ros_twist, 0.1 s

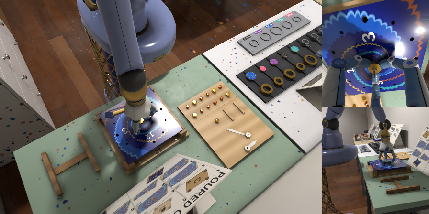R 406 -166 41, 0 0 -100, -77 63 0, 20, tips 0 -20 131, 15 9 131, -15 9 131. Base. Camera 721 -294 715, -41 29 -86, 55 83 1

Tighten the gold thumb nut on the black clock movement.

twist: {linear: {x: 0.000, y: 0.000, z: 0.000}, angular: {x: 0.00, y: 0.00, z: -1.13}}
gripper: {position: 0.005}
thumb: {thumb_x: 0.000, thumb_y: 0.000, thumb_z: 0.000}
index: {index_x: 0.000, index_y: 0.000, index_z: 0.000}
middle: {middle_x: 0.000, middle_y: 0.000, middle_z: 0.000}
cmd_vel: {linear: {x: 0.000, y: 0.000}, angular: {z: 0.00}}
